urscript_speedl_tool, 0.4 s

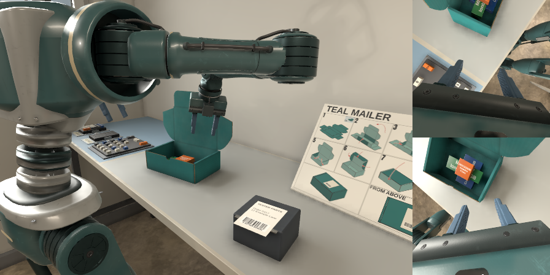R -13 232 843, -16 94 29, 99 15 6, 55. L -362 226 1057, 40 89 -20, -43 0 -90, 74. Base. Camera 422, -1 29 96, 100 2 0

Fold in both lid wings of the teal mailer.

speedl(in_tool([-0.002, 0.153, -0.095, 0.44, 0.41, -1.18]), a=5) # right
rq_move(171) # right
speedl(in_tool([0.114, -0.200, -0.041, -0.15, 0.40, 0.25]), a=5) # left
rq_move(172) # left
set_base([0.000, 0.000, 0.000])
